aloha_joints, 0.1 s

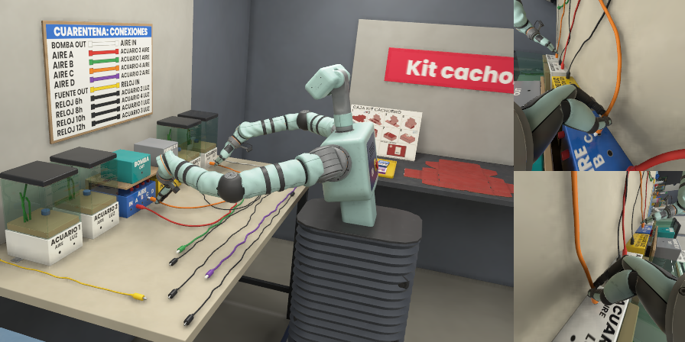R joints 83 68 -79 76 125 -38 -85, 689 -284 850, 66 -14 -74, 1 98 -18, 0, tips 13 31 104, 14 46 105, 5 38 53. L joints 72 56 -48 70 112 -68 -64, 685 252 850, 51 15 -85, 1 98 18, 0, tips 15 -32 104, 16 -45 106, 5 -38 53. Torso joints 165. Base. Camera -145 1677 1501, 29 -91 -30, -94 -33 7
[1.249, 0.972, -0.840, 1.217, 1.949, -1.189, -1.123, 0.00, 0.015, -0.032, 0.104, 0.016, -0.045, 0.106, 0.005, -0.038, 0.053, 1.449, 1.186, -1.372, 1.326, 2.187, -0.665, -1.483, 0.00, 0.013, 0.031, 0.104, 0.014, 0.046, 0.105, 0.005, 0.038, 0.053, 0.165, 0.000, 0.000, 0.000]

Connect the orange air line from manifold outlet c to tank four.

[1.229, 1.004, -0.838, 1.280, 1.941, -1.178, -1.094, 0.00, 0.014, -0.044, 0.100, 0.016, -0.033, 0.101, 0.005, -0.038, 0.053, 1.448, 1.184, -1.371, 1.322, 2.188, -0.663, -1.485, 0.00, 0.014, 0.044, 0.100, 0.017, 0.033, 0.100, 0.005, 0.038, 0.053, 0.165, 0.000, 0.000, 0.000]
